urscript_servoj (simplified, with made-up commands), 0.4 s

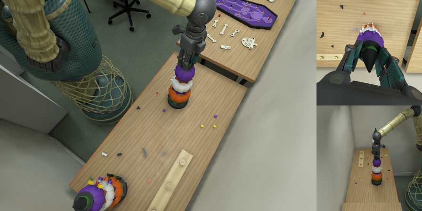R joints 158 2 4 93 -4 -65 47, 748 -202 397, 0 -1 -100, 67 74 0, 43. Torso joints 502. Base. Camera 694 -649 947, -7 38 -92, 99 15 -1
servoj([2.7558, 0.0339, 0.0767, 1.6235, -0.0728, -1.1376, 0.8215])
rq_move(157)
set_torso([0.502])
set_base([0.000, 0.000, 0.0000])

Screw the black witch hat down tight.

servoj([2.7236, 0.2131, 0.2667, 1.6223, -0.3239, -1.1770, 0.1899])
set_base([0.000, 0.000, 0.0002])
